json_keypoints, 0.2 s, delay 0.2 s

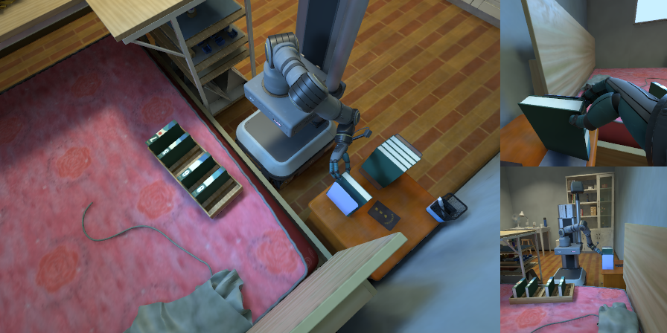R 130 426 255, 26 77 -58, 96 -16 22, 26, tips 13 20 105, 18 58 105, 4 59 106. Base. Camera 555 509 1135, -20 -35 -92, -77 64 -8
{"arm": {"points": [98.6, 333.5, 325.5, 107.7, 429.5, 250.5, 152.1, 422.0, 260.5], "thumb": [13.4, 19.6, 104.6], "index": [17.6, 58.1, 105.3], "middle": [3.5, 58.6, 105.6]}, "base": [0.0, 0.0, 0.000]}

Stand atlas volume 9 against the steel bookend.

{"arm": {"points": [79.6, 331.4, 328.3, 105.9, 426.8, 255.5, 153.9, 408.5, 268.2], "thumb": [13.4, 16.5, 104.6], "index": [17.6, 62.4, 105.3], "middle": [3.5, 62.8, 105.6]}}
